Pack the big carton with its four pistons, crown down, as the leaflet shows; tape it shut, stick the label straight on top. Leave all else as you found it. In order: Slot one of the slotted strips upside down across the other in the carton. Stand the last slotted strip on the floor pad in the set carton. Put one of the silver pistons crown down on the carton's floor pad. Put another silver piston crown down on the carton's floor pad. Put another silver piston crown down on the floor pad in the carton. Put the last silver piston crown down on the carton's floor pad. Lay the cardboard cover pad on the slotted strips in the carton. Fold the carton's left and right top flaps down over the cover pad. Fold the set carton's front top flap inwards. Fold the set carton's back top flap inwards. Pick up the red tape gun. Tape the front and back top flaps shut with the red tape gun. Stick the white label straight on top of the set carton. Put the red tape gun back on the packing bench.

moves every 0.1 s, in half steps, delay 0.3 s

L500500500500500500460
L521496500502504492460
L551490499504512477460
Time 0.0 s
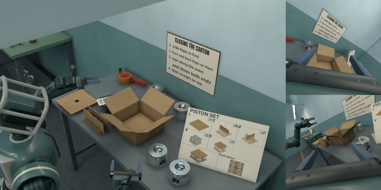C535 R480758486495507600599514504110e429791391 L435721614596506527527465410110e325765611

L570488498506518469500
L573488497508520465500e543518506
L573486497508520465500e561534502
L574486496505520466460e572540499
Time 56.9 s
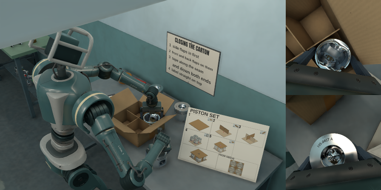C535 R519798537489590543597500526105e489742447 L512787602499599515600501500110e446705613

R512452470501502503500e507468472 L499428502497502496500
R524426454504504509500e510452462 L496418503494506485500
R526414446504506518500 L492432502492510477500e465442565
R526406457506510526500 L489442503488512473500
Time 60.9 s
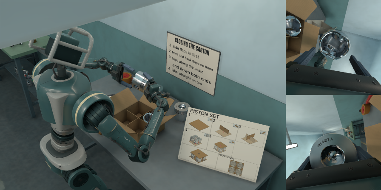C535 R501721609453483587489598514105e495756497 L486719611581518444514402490110e367712654

L527504481
L527504481
L516504488
hold
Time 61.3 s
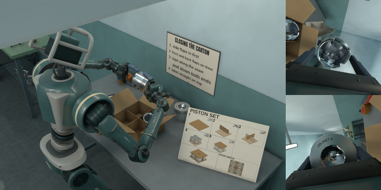C535 R501721609453483587489598514105e495756497 L493720611581517444514402490110e374713654

hold
L498498499
hold
hold
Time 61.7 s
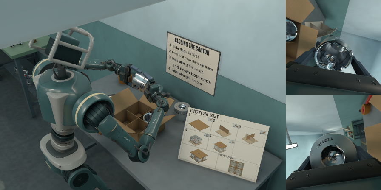C535 R501721609453483587489598514105e495756497 L496721609581518444514402490110e378714654

L498500499498502499484
hold
L498500499500500500500
hold
hold
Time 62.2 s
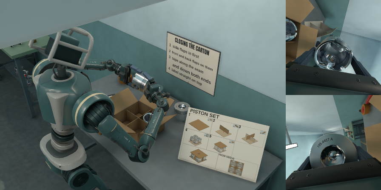C535 R501721609453483587489598514105e495756497 L496721609580517443514401491105e378714654

R500496500499500502500 L500500500
hold
hold
R498498499500500500510
R498500499
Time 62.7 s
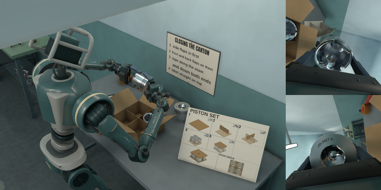C535 R501721609453483587489598514105e495756497 L496721609581517443514401491105e378714654

hold
R498504499
R505506496
R531512478
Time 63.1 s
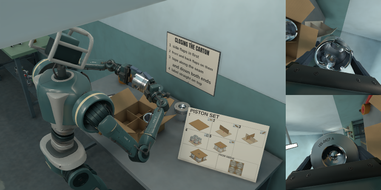C535 R501721609453483587489598514110e495756497 L496721609580517443515402490105e378714654

R559514460 L499494502501500498500
R566504452498502492500 L499498502509500509500
R557488456494504483500 L499504506517500523500
R548466456491506475500 L494512510522500531500
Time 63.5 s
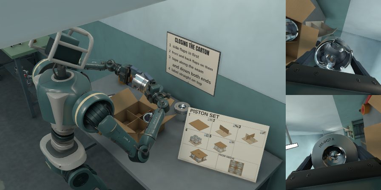C535 R505723606453482587488598514110e496755495 L496722609580519443516402490105e378713655

R535460453489508466500 L492516514523498533500e522412510
R522472448488510464500e529466448 L500504509519500527500e526428503
R515486440488510464500 L498508508518500529500e529446498
R506504441489508466500 L497510510519498527500
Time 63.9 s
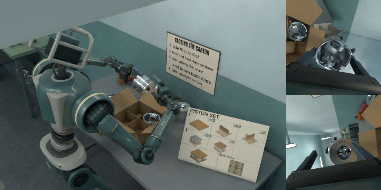C535 R516720598454490588499599510110e501751490 L496725610576537446531407479105e381702657

R500516447492506470500 L496518511519494527500
R498522455493506475500 L496520511518494529500
R496524461493504480500 L496520511518494529500
R497514477495502488500 L495522513517492528500
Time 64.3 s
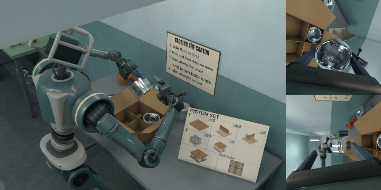C535 R520717586461510591526597501110e506744476 L495728612564563456552422465105e388688657

R498504492 L495524513515488527500
L494528515512484527500
L495530513512480527500
L494530510512480527500
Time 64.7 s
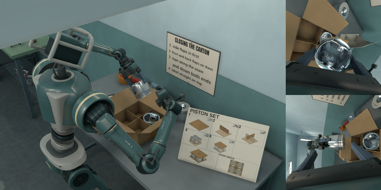C535 R519721578466520592540592495110e504741467 L494734615549582470570442458105e396679654

L494528510512480527500
L494526510510480524500
L493524508507478520500
L493522505504478518500
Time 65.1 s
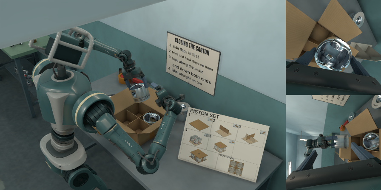C535 R519721578466520592540592495110e504741467 L493742618533593485586464464105e406675650

L495522504502476517500
L495522504502476517500
L495524502504478518500
L495522502504478518500
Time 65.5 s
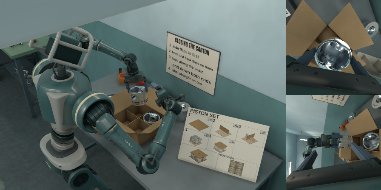C535 R519721578466520592540592495110e504741467 L492749620517598495596482477105e414674645

L496520503503478515500
L498508503501486510500e514496487
L497500501
hold
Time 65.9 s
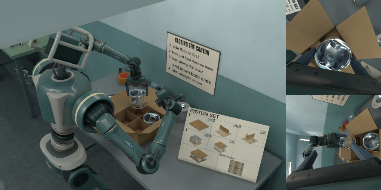C535 R519721578466520592540592495110e504741467 L491756621503600500600497496105e423677641

hold
hold
L502510501510500499500
L503524502517500498500
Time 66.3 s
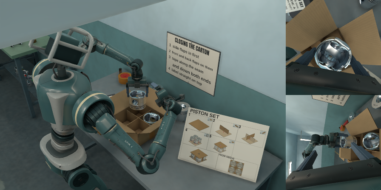C535 R519721578466520592540592495110e504742467 L491757621500600500600500500105e424676640

L503530502513500498500
L502524505504500500500
L501522507
L500524504
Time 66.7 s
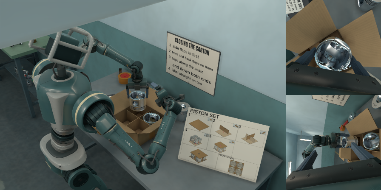C535 R519721578466520592540592495110e504742467 L492760622501600507600499500105e425676638

L500534500
L498548499
L499558497
L500560496
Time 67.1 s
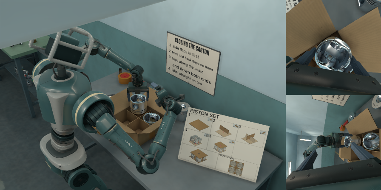C535 R519721578466520592540592495110e504741467 L492768623501600509600499500105e428681638

L499550497
L498536499
L499524497
L499514497
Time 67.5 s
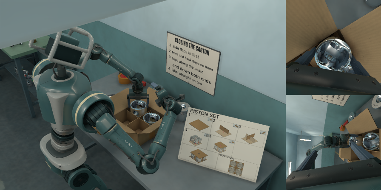C535 R519721578466520592540592495110e504742467 L492780623500600509600500500105e430688636

L501504498
hold
hold
L498494499500500500510
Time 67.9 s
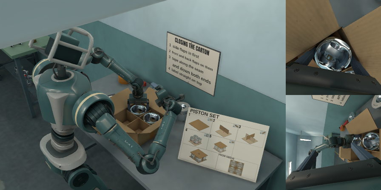C535 R519721578466520592540592495110e504741467 L492787622501600509600499500105e431693635

hold
hold
hold
hold
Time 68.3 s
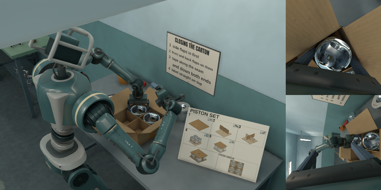C535 R519721578466520592540592495110e504741467 L492788622500600509600500500107e431693635

L497502501
L499496502
L499462502
L495424504
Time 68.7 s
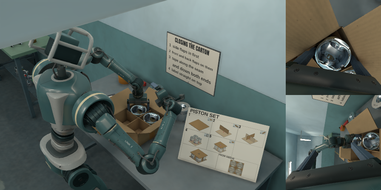C535 R519721578466520592540592495110e504742467 L492787622501600509600499500110e431692635

L479408513504500500500
L461410524509498500500
L443424537509498500500
L427438548511498501500e432438531
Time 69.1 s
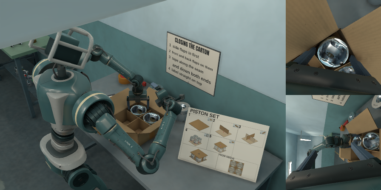C535 R519721578466520592540592495110e504742467 L492779623501600509600499500110e429687637

R499500502 L417454554511498501500
L412462558510498503500e411476540
L409472559510500503500e404494540
L407476560511500501500e396508538
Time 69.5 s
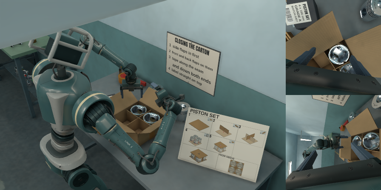C535 R519721578466520592540592495110e504742467 L480762630501599516600499501110e417673643

L407482560511498501500e392520533
L407484560511498501500e390524525
L407486560511498501500e390530516
L407488560511498501500e389530506
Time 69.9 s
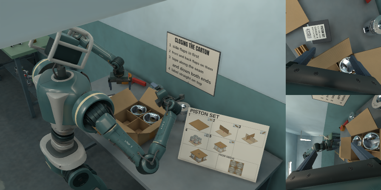C535 R519721578466520592540592495110e504742467 L461755643500597524600500502110e397670652

L406490562512498502500e392528497
L406492562512498502500e390538488
L406492562511498501500
L406494562511498501500
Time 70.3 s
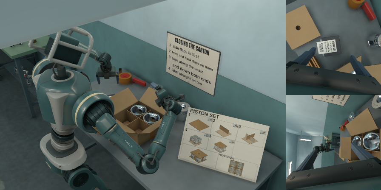C535 R519721578466520592540592495110e504742467 L441752656500595531600499503110e372676656

L407494560511500501500
L407496560511500501500
L406498562511498501500
L406498562511498501500
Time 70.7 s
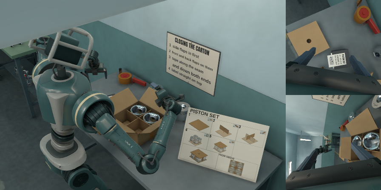C535 R519721578466520592540592495110e504742467 L420750670498592539600500504110e348684652

L404498561512498502500
L407498560513498501500
L406498562512498500500
L406500562511498501500
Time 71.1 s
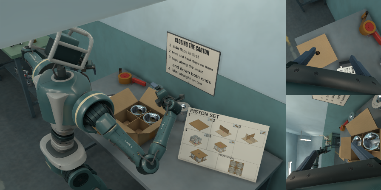C535 R519721578466520592540592495110e504742467 L400750683498589546600500505110e328694641

L406500562511498501500
L404502561511498501500
L407502560512498500500e478520462
L410502557512498500500e484518471
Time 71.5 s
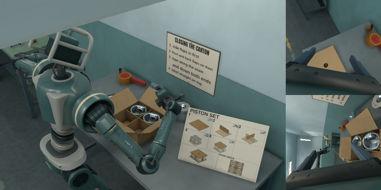C535 R519721578466520592540592495110e504742467 L380750696497585553600500506110e317700629

L424502549511498501500e488512477
L436502540508500502500
L445500536506500501500
L450502532506498501500
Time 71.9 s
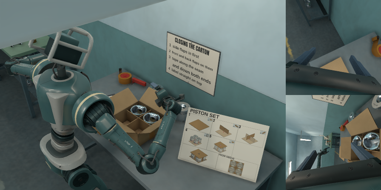C535 R519721578466520592540592495110e504741467 L360750709496580559600500507110e312703621

L469502519504498500500
hold
L500498500
hold
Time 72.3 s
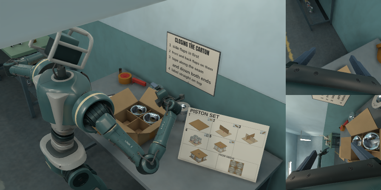C535 R519721578466520592540592495110e504742467 L347751718495577563600500508110e310704619

hold
B499500495
B497501487
B496502477
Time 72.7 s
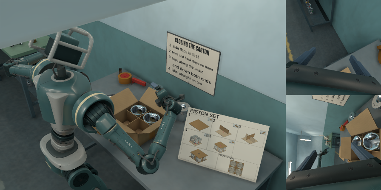C535 R519721578466520592540592495110e504742467 L346751718495577564600500508110e310704619

L500500500 B495502468
B493503459
B491503451
B490504444
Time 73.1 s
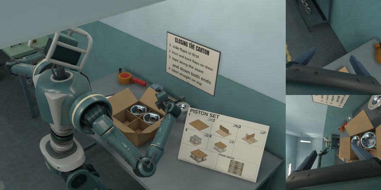C535 R520721572470520593539592493110e501742463 L353751721498577564600500503110e313704622

B490505437
B489505431
B488505425
B487506422
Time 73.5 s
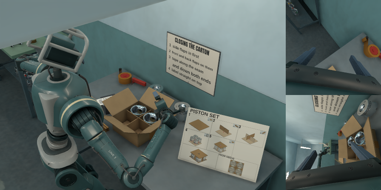C535 R521721553485520597538592487110e487742449 L379751725507577564599500488110e323704633

B487506421
B486506419
B486506418
B486506418
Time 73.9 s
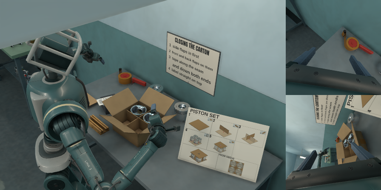C535 R518721524507520598534592479110e462742431 L419750724522577560594500466110e343704646

B487506420
B487506423
B488506428
B489505433
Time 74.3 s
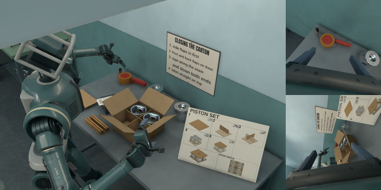C535 R507721495531520593528592471110e431742418 L460751713536577553583500444110e367704656

B490505439
B491504444
B492503452
B494502461
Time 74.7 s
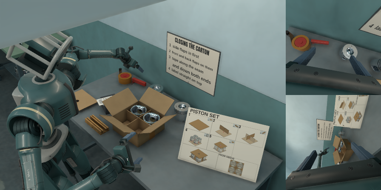C535 R493721473550520584521592466110e401742414 L492751696546577545569500428110e390704660

B495502470
B496502479
B498501488
hold
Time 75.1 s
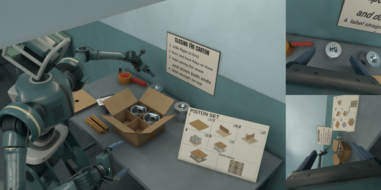C535 R481721460561520577516592464110e380742414 L511751681552577538559500419110e406704659

hold
hold
hold
hold
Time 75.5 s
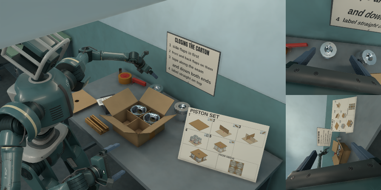C535 R478721458563520575515592463110e374742415 L515751677553577536556500417110e411704659

hold
L515538522498500503500
L529576542494498506500
L530588544496498507500
L523580533496500507500
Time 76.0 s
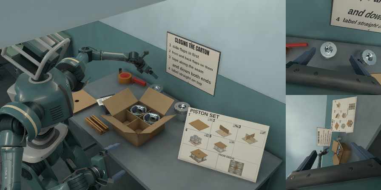C535 R478721458563520575515592463110e374742415 L515751678553577536556500417110e411704659

L514570524497500505500
L510556515498498503500e551474492
L505534507e533480494
hold
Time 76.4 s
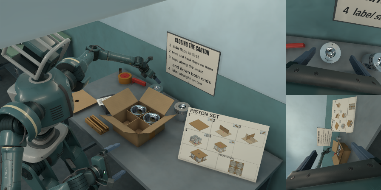C535 R478721458563520575515592463110e374742415 L520768686549581534557500418110e423700658

L500500500
hold
hold
hold
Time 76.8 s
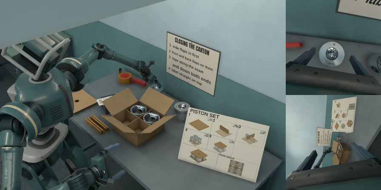C535 R478721458563520575515592463110e374741415 L522775688547582533558500418110e430696657

hold
hold
L502500501
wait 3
L503524502
L508548507
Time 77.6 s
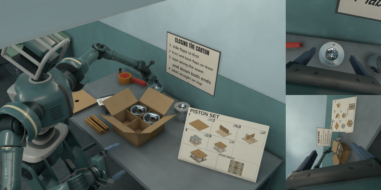C535 R478721458563520575515592463110e374742415 L522775688547582533558500418110e430696657

L509552508
L509546508
L508540507e544504479
Re500502500 L508538507e535516483
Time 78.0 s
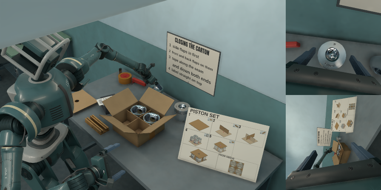C535 R478721458563520575515592463110e374742415 L523782689547582533558500418110e435695656

L508536507
L508540507
L510538506
L508534507
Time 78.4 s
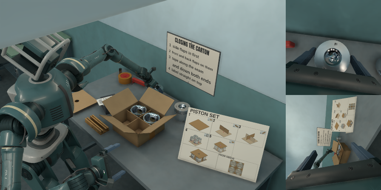C535 R478721458563520575515592463110e375742415 L525790690547582533558500418110e445696652

L503520504
hold
L500500500
hold
